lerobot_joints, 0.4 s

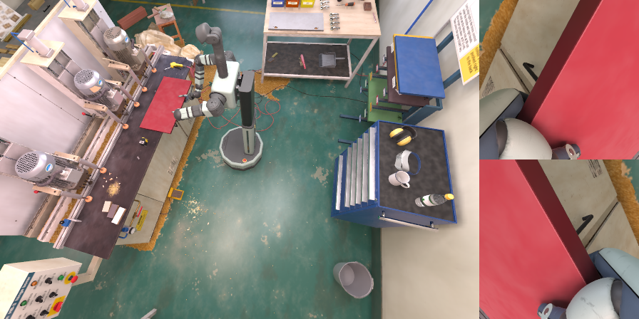R joints 75 19 34 84 -26 58 114, 589 -128 851, 97 13 18, 19 -1 -98, 12, tips 13 29 102, 18 54 105, 2 54 105, -10 53 101. L joints 75 10 37 79 -13 57 122, 598 52 852, 96 -22 17, -17 -1 98, 12, tips 12 -29 103, 18 -54 105, 4 -54 104, -11 -53 102. Torso joints 821. Base. Camera -297 951 2327, 13 -34 -93, -98 -19 -6
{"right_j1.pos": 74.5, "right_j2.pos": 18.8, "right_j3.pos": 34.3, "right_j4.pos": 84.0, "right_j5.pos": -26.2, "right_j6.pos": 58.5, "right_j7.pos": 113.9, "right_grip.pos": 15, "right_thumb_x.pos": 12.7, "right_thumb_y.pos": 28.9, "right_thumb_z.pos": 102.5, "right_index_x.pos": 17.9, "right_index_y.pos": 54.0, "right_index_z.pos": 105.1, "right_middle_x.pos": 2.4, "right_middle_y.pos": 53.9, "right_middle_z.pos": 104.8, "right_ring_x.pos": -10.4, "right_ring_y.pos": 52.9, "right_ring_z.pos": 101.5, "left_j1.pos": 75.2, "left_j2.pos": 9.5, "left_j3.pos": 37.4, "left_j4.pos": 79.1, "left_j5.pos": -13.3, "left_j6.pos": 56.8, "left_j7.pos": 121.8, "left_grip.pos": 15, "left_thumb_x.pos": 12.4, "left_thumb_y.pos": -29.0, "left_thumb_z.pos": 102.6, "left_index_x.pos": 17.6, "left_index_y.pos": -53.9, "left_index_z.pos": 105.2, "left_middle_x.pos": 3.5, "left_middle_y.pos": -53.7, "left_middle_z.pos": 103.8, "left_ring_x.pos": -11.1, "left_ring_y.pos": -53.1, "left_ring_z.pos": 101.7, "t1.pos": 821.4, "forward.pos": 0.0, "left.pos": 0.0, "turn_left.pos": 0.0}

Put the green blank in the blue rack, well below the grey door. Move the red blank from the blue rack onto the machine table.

{"right_j1.pos": 74.1, "right_j2.pos": 17.9, "right_j3.pos": 32.9, "right_j4.pos": 83.0, "right_j5.pos": -29.0, "right_j6.pos": 59.0, "right_j7.pos": 113.7, "right_grip.pos": 0, "right_thumb_x.pos": 13.1, "right_thumb_y.pos": 55.2, "right_thumb_z.pos": 89.2, "right_index_x.pos": 16.1, "right_index_y.pos": 24.8, "right_index_z.pos": 89.3, "right_middle_x.pos": 3.9, "right_middle_y.pos": 37.3, "right_middle_z.pos": 96.9, "right_ring_x.pos": -9.6, "right_ring_y.pos": 43.4, "right_ring_z.pos": 97.9, "left_j1.pos": 75.3, "left_j2.pos": 9.1, "left_j3.pos": 36.3, "left_j4.pos": 79.1, "left_j5.pos": -15.2, "left_j6.pos": 57.1, "left_j7.pos": 121.6, "left_grip.pos": 0, "left_thumb_x.pos": 15.3, "left_thumb_y.pos": -56.0, "left_thumb_z.pos": 89.6, "left_index_x.pos": 16.3, "left_index_y.pos": -23.9, "left_index_z.pos": 89.3, "left_middle_x.pos": 4.1, "left_middle_y.pos": -37.3, "left_middle_z.pos": 95.3, "left_ring_x.pos": -10.2, "left_ring_y.pos": -45.4, "left_ring_z.pos": 99.0, "t1.pos": 822.0, "forward.pos": 0.1, "left.pos": 0.0, "turn_left.pos": 0.0}
